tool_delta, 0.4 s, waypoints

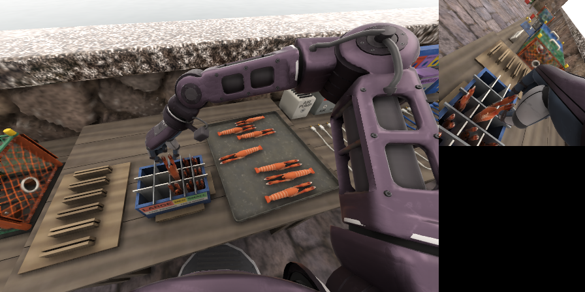R -138 320 225, -1 100 0, -96 -1 -28, 12, tips 12 22 105, 13 58 106, 5 37 57, -8 35 51, -18 34 46. Base. Head -1 50. Camera 522, 0 77 64, 100 0 0

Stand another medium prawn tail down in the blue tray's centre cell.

R503499556499498500488t500506499i501493499m500500501r500500500l500500500 B500500500
